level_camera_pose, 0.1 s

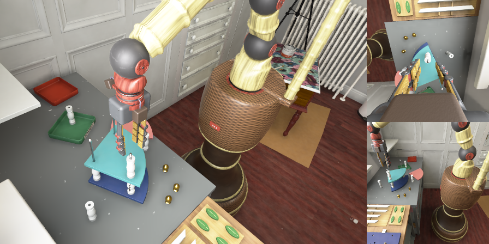R -73 568 465, 0 100 0, -68 0 -73, 45. Base. Camera 1628, 10 70 71, 99 -14 0
R482642366500600500432500427045 B500500500

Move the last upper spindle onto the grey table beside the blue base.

R482644366500600500432500426045
